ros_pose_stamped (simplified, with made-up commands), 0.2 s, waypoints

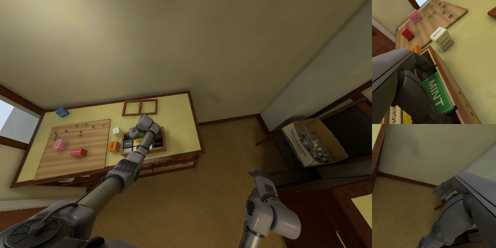R 350 -270 1103, 0 0 -100, 100 0 0, 96, tips 15 -12 123, 26 105 124, 5 106 125, -16 106 122, -40 102 103. L 449 478 922, 0 0 -100, 49 -87 0, 82, tips 14 3 124, 25 -93 125, 5 -94 125, -12 -42 56, -28 -39 51. Base. Camera 221 22 1783, 44 16 -88, 34 -94 0
right_pose: {position: {x: 0.3500, y: -0.2700, z: 1.1028}, orientation: {x: -0.707, y: -0.707, z: 0.000, w: 0.001}}
right_gripper: {position: 0.0960}
right_thumb: {thumb_x: 0.0150, thumb_y: -0.0120, thumb_z: 0.1231}
right_index: {index_x: 0.0259, index_y: 0.1054, index_z: 0.1244}
right_middle: {middle_x: 0.0050, middle_y: 0.1062, middle_z: 0.1253}
right_ring: {ring_x: -0.0161, ring_y: 0.1062, ring_z: 0.1217}
right_little: {little_x: -0.0397, little_y: 0.1020, little_z: 0.1032}
left_pose: {position: {x: 0.4489, y: 0.4783, z: 0.9215}, orientation: {x: -0.968, y: -0.252, z: -0.002, w: 0.001}}
left_gripper: {position: 0.0816}
left_thumb: {thumb_x: 0.0142, thumb_y: 0.0031, thumb_z: 0.1240}
left_index: {index_x: 0.0248, index_y: -0.0934, index_z: 0.1253}
left_middle: {middle_x: 0.0050, middle_y: -0.0936, middle_z: 0.1252}
left_ring: {ring_x: -0.0117, ring_y: -0.0418, ring_z: 0.0557}
left_little: {little_x: -0.0276, little_y: -0.0393, little_z: 0.0512}
base: {forward: 0.0000, left: 0.0000, turn_left: 0.000}

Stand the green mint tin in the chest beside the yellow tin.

right_pose: {position: {x: 0.3500, y: -0.2700, z: 1.1028}, orientation: {x: -0.708, y: -0.706, z: 0.001, w: 0.000}}
right_thumb: {thumb_x: 0.0150, thumb_y: -0.0119, thumb_z: 0.1231}
left_pose: {position: {x: 0.4486, y: 0.4788, z: 0.9221}, orientation: {x: -0.968, y: -0.252, z: -0.002, w: 0.001}}
left_gripper: {position: 0.0867}
left_thumb: {thumb_x: 0.0143, thumb_y: 0.0051, thumb_z: 0.1240}
left_index: {index_x: 0.0246, index_y: -0.0953, index_z: 0.1253}
left_middle: {middle_x: 0.0050, middle_y: -0.0956, middle_z: 0.1252}
left_ring: {ring_x: -0.0117, ring_y: -0.0413, ring_z: 0.0587}
left_little: {little_x: -0.0277, little_y: -0.0388, little_z: 0.0532}
